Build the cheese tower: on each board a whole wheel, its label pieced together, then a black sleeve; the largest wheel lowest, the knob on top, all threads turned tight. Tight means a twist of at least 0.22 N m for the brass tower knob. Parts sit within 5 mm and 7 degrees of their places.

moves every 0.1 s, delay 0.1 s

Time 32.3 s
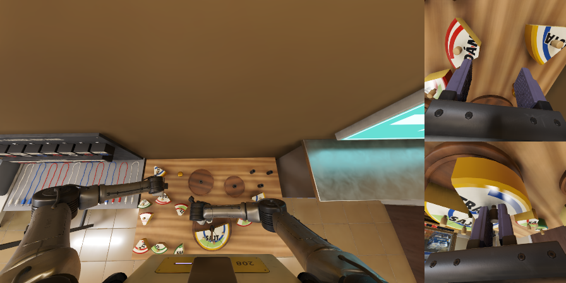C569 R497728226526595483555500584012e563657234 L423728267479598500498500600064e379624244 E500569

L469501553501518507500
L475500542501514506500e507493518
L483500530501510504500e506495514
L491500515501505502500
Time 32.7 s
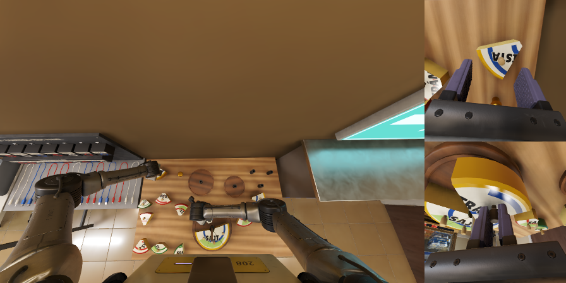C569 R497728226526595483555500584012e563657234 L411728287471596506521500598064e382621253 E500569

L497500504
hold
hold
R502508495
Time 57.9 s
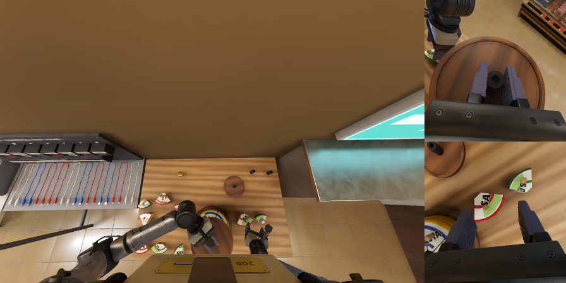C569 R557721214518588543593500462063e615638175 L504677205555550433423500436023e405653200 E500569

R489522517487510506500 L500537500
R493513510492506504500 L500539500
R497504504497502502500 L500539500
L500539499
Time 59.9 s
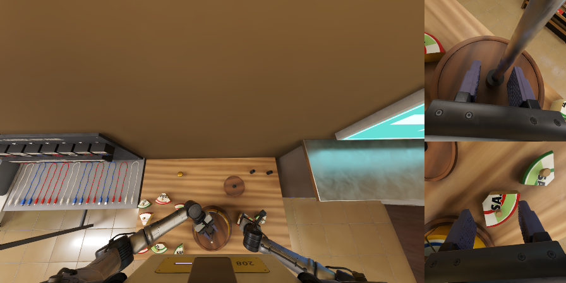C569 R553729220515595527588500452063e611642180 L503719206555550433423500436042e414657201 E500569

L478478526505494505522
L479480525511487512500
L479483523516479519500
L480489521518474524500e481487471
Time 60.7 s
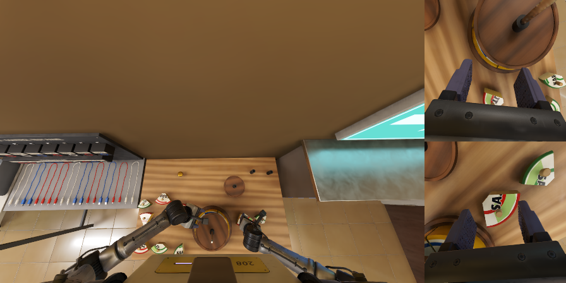C569 R553729220515595527588500452063e611643180 L483709228537592486467499406064e402649187 E500569

L480527515506473532500
L480531513502474532500e543515494
L479532512499474532500e544516505
L480532511496474532500
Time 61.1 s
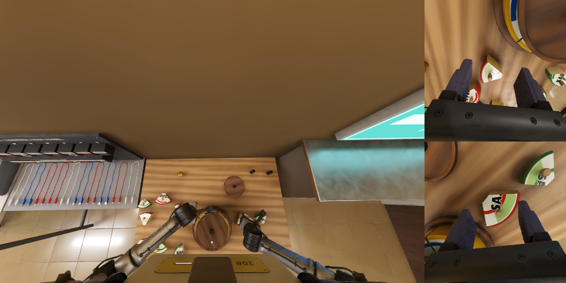C569 R553729220515595527588500452063e611643180 L476718233500600500501500400064e414653183 E500569

L482530510493475531500e558514510
L486524507492479525500e559510506
L491517503493485517500e549505505
L495509500495492510500e529502503
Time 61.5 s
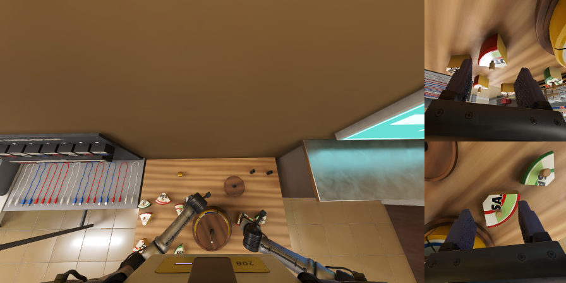C569 R553729220515595527588500452063e611643180 L468730238461591485537500407064e436659187 E500569

hold
hold
hold
hold
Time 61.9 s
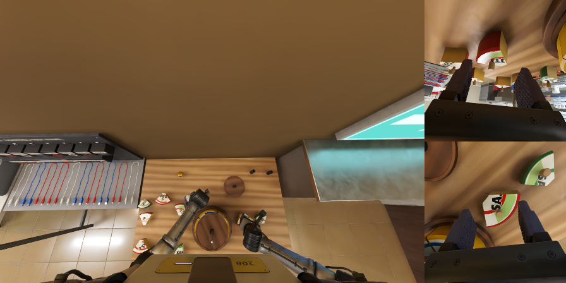C569 R553729220515595527588500452063e611642180 L466732238455586478543500410064e443659187 E500569

L487503495500500500467e499497489
L474506491e494496483
L472509489
L477511492
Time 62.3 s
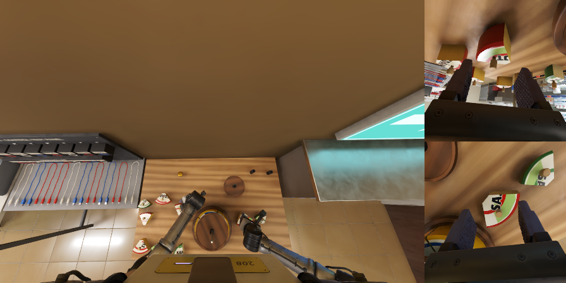C569 R553729220515595527588500452063e611642180 L459734236455586478543500410064e442659184 E500569

L484514494
L489515494500500500460
L495510497500500500460
hold
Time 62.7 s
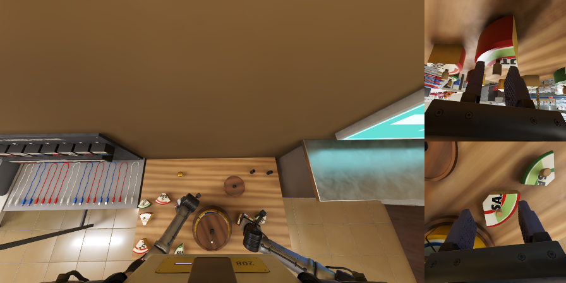C569 R553729220515595527588500452063e611642180 L453740233455586478543500410028e439658182 E500569

hold
hold
hold
L500497500
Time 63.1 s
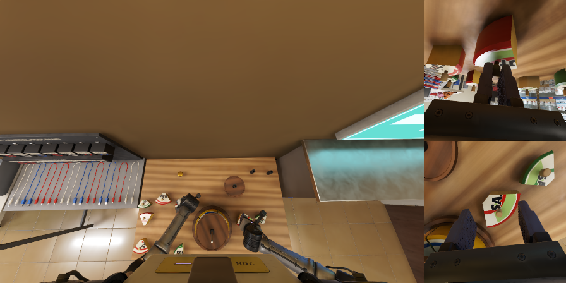C569 R553729220515595527588500452063e611642180 L453740233455586478543500410012e439658182 E500569

L500484500
L500469499
L500452496500502500500e487493480
L501443489500506500500e489488471
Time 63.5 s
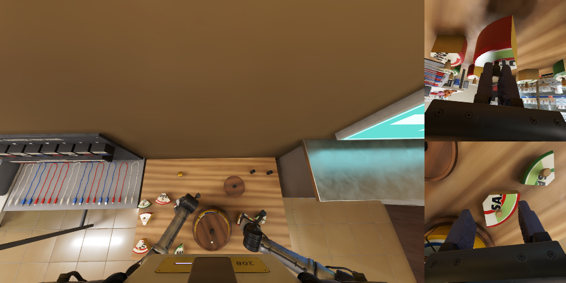C569 R553729220515595527588500452063e611642180 L453728232455587479542500409012e436656177 E500569

L500450470500516500500e487481457
L502463451499526501500e475473452
L502473440499532501500e461468455
L503478438500534501500e456465462
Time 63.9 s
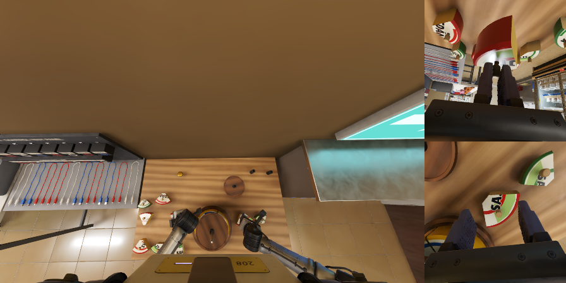C569 R553729220515595527588500452063e611643180 L454711215450587495510500401012e425646158 E500569

L506482437500534500500e459466469
L512484437500535500500e466469476
L522489441500534500500e480477483
L533493443499535500500e494486488
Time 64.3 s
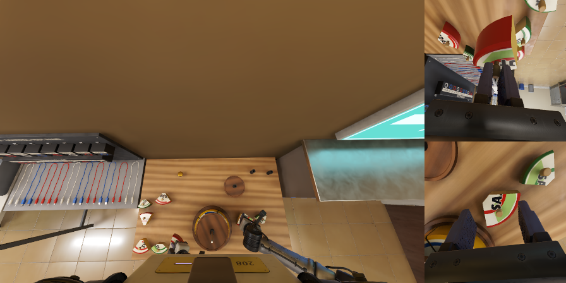C569 R553729220515595527588500452063e611642180 L459704188454586521460501408012e412633148 E500569

L543497449499535500500e507495491
L550500456500534500500e517503494
L558501465500534500500e527509497
L564500476499535500500e532513501
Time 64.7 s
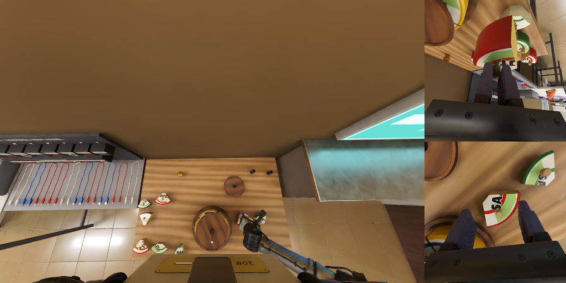C569 R553729220515595527588500452063e611642180 L480703169470586541420500441012e418633145 E500569

L566500493499536500500e532517508
L565501511500537499500e529521516
L558501533500537499500e521525526
L548501548499535500500e513527534
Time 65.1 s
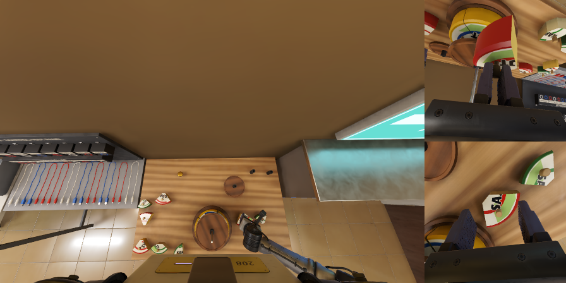C569 R553729220515595527588500452063e611642180 L507703172496586550400500491012e430642151 E500569

L536502552499531500500
L525502547500524500500
L508505538500515500500
L495507528500507499500
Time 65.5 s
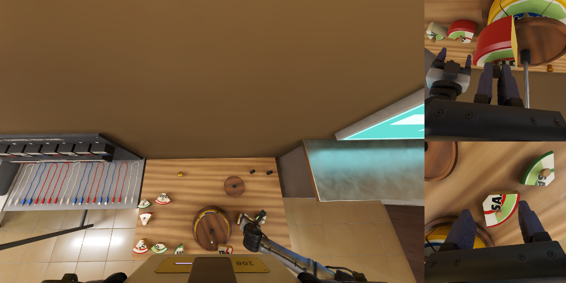C569 R553729220515595527588500452063e611643180 L518704191513587548404500527012e431650164 E500569

L492505515
hold
hold
L500500500
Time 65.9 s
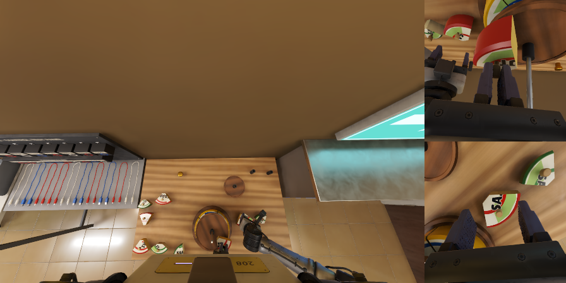C569 R553729220515595527588500452063e611642180 L516706195515587548404501529012e429651167 E500569

R500502499500500500467 L498501501
R498511495 L493503503
R496520490500499500500 L487505506
R496522492 L487507507e489502508
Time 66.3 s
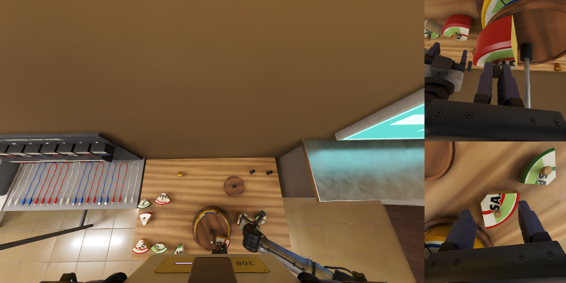C569 R553733218515595527588500452056e609644179 L513707196515587548404500529012e426651167 E500569

R499520496 L492507506
R501518500 L498507504
R502516501499500500462 L499507500500500501515
R501510501
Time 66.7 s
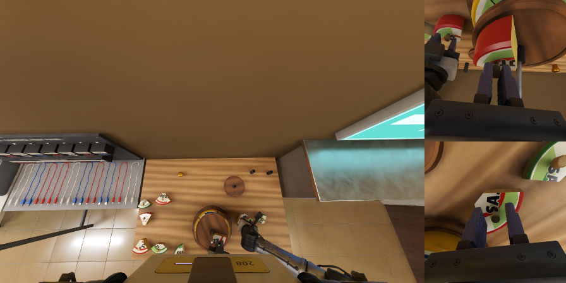C569 R552740217515595528588500453026e606646180 L511710198515587548404500529012e425652170 E500569

R501504501500500500500 L501501500
L501500500
R500500500
hold
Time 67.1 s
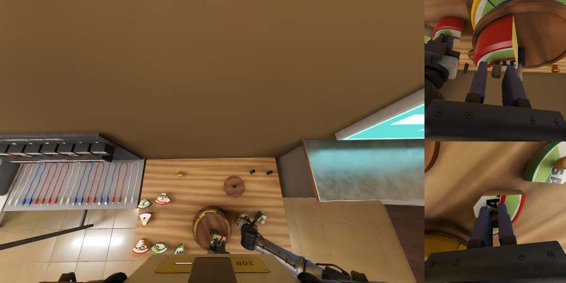C569 R553742218515595527588500453012e605647181 L511710198514587548404500529027e425652170 E500569

R500498500 L500498500
R500484500 L502486496
R500468499 L500476492500499500537
R499451494500501500500 L482483488498494500500
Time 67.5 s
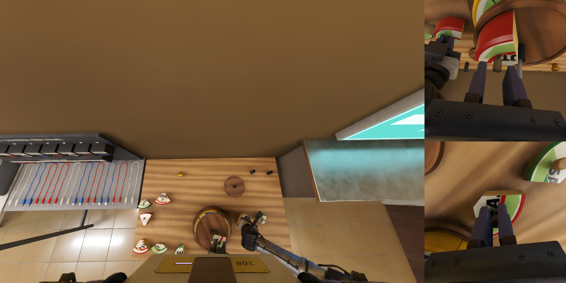C569 R553735217515595527588500453012e608644180 L512705196514587548404500528027e425651167 E500569

R496442487500503500500 L459498487497488500500e471486490
R490448469500507500500 L440511486497484501500e460483492
R486461451500511499500 L434519487497482501500e458480493
R482471439500513499500 L431521486496481500500e458478495
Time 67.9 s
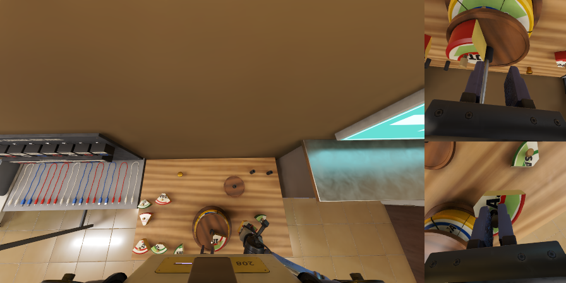C569 R549714205517595525583500445012e612637169 L490708191503589546400500507042e410644163 E500569

R479476438500514500500 L431521486496481500500e460477498
R473481440500515500500 L432521487496481500500e463477500
R466485443500515500500 L432521487496481500500e466477502
R456491449500515500500 L431521486497482500500e467477503
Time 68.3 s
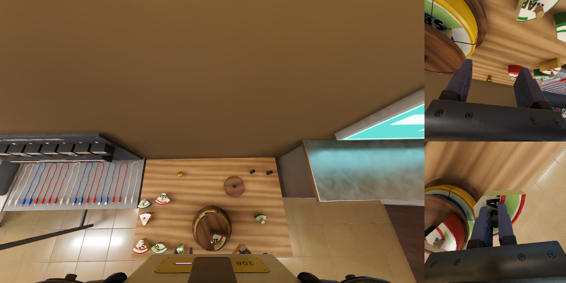C569 R538706179522595521569500428012e601631151 L460717185492592539402500479064e393634163 E500569

R448495457500515500500 L432521486497482499500e470478505
R440498473500516500500 L432521486496481499500e473479506
R436499492500516500500 L432521486496481499500e476480507
R439500517500516500500 L434520487497482498500e479482507
